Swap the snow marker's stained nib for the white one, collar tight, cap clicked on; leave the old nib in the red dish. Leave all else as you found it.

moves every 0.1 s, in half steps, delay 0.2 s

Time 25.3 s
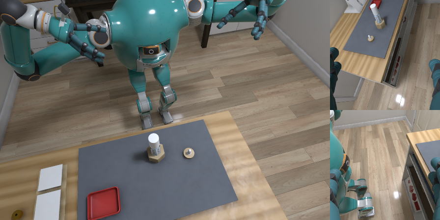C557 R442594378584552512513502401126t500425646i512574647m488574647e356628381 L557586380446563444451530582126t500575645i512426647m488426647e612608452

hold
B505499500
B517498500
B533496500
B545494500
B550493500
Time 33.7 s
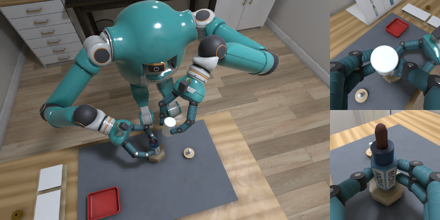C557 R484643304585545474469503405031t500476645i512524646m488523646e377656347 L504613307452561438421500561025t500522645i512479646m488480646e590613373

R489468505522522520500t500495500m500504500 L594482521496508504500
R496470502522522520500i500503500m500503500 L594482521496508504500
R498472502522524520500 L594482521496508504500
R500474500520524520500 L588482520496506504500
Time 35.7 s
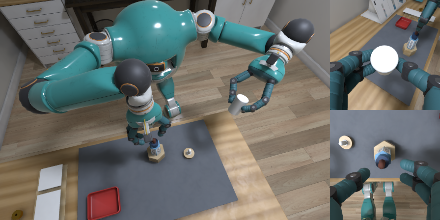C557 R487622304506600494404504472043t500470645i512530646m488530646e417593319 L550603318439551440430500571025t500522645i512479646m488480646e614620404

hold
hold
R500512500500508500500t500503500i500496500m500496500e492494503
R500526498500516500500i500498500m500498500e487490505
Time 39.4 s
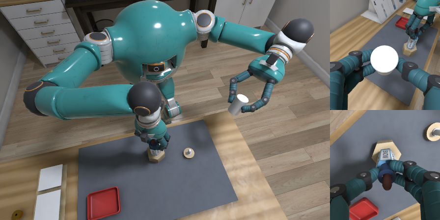C557 R488634304500600500594500467014t500484645i512514645m488518646e417595318 L550603318439551440430500571025t500522645i512479646m488480646e614620404

hold
Ri500487495
hold
Rt500518492i500489496m500482493
R500500498500504500500t500508497i500495499m500492498
R500500496500506500500t500499500i500501500m500501500
R498500498500508500500t500498500i500502500m500502500
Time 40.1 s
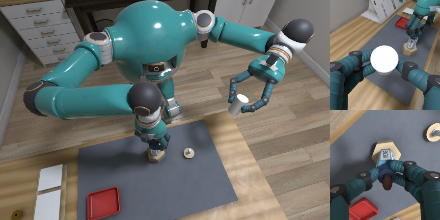C557 R488634304500600500595500467015t500484645i512514645m488518646e417595318 L550603318439551440430500571025t500522645i512479646m488480646e614620404

R498500498500508502500t500498500i500503500m500503500
R500500498500510502500t500497500i500504500m500504500
R500500498500516500500
R500500500500546500500m500501500
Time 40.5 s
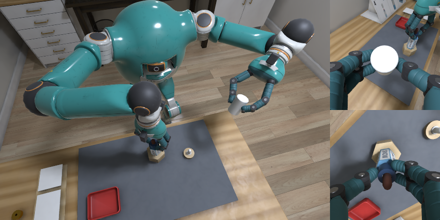C557 R488633304500600500593500463020t500481645i512517646m488520647e417595318 L550603318439551440430500571025t500522645i512479646m488480646e614620404

R500500502500582500500
R502500502500602500500
R502500502500606498500t500499500e498486504
R504500502500608498500
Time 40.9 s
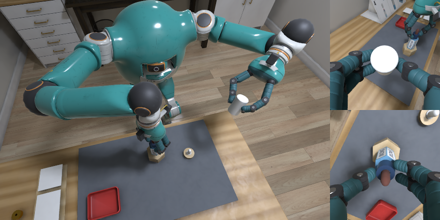C557 R488633304500600500573501432025t500479645i512520646m488523647e417595318 L550603318439551440430500571025t500522645i512479646m488480646e614620404

R502500500500608500500t500498500i500501500
R502500500500608500500i500502501e502484504
R502500500500608500500t500498500i500503501
R502500498500608500500
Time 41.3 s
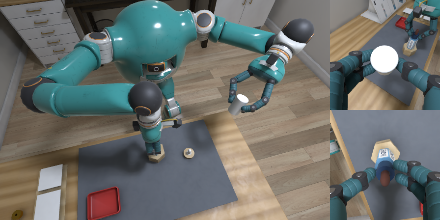C557 R488634304500600500501500400026t500478645i512520646m488523647e417592319 L550603318439551440430500571025t500522645i512479646m488480646e614620404

R502500498500606500500
R502500498500606500500
R500500498500608500500e497484506
R500500498500608498500
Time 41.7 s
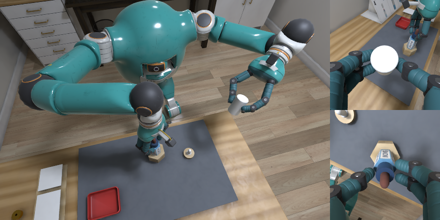C557 R489634304500600500435500424029t500476645i512522647m488523647e417590319 L550603318439551440430500571025t500522645i512479646m488480646e614620404

R500498496500606498500
R500500496500608500500
R500500498500608500500e501482506
R498500498500606500500
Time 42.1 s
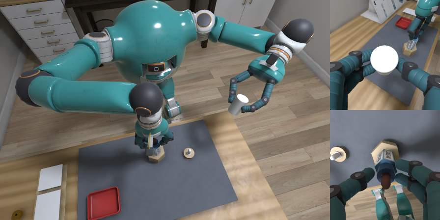C557 R489633303501600500400501506029t500476645i512523647m488523647e417587320 L550603318439551440430500571025t500522645i512479646m488480646e614620404

R498498498500606500500
R498500498500608500500
R498500500500608500500
R498500500500606500500e497482508
